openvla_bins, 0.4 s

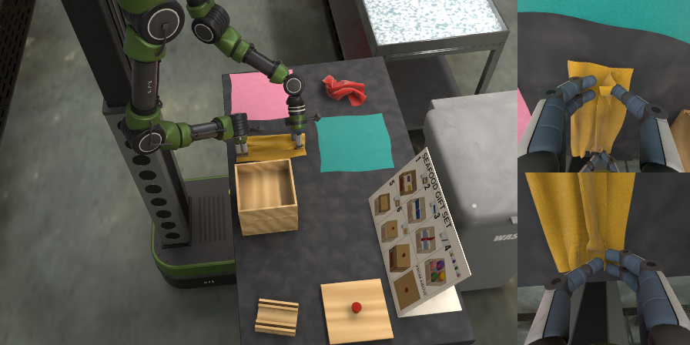R -61 -81 1953, 7 58 81, 9 81 -58, 2, tips 0 -9 142, 12 10 144, -12 10 144. L 143 -114 1953, 7 58 81, 9 81 -58, 21, tips 0 20 146, 12 -19 147, -12 -19 146. Base. Camera 1566, -7 -58 -81

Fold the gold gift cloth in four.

128 130 131 128 128 128 27 128 126 129 128 129 129 128 129 129 128 128 128 128 128 128 44 128 128 128 128 128 128 128 128 128 128 128 128
